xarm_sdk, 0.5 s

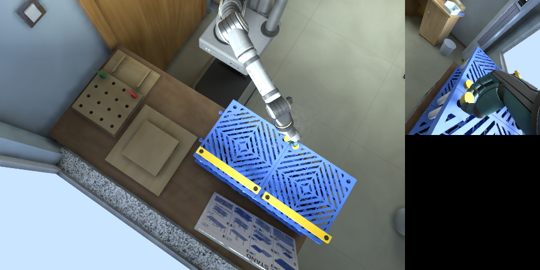R 392 483 249, -1 0 -100, 18 98 0, 17, tips 13 25 104, 17 56 105, 4 54 105. Base. Camera 760 329 1264, -18 -13 -98, -56 83 -1
arm.set_servo_cartesian([392.3, 483.2, 249.3, -179.8, -0.3, 169.8])
arm.set_gripper_position(184)
arm.move_thumb(12.8, 24.7, 103.9)
arm.move_index(17.5, 55.6, 105.2)
arm.move_middle(3.7, 53.9, 105.0)
base.move(0.0, 0.0, 0.0)

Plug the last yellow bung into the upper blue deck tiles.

arm.set_servo_cartesian([392.5, 481.9, 249.3, -179.9, -0.2, 169.7])
arm.set_gripper_position(23)
arm.move_thumb(14.3, 40.7, 99.0)
arm.move_index(16.7, 42.5, 101.2)
arm.move_middle(4.0, 49.0, 102.7)
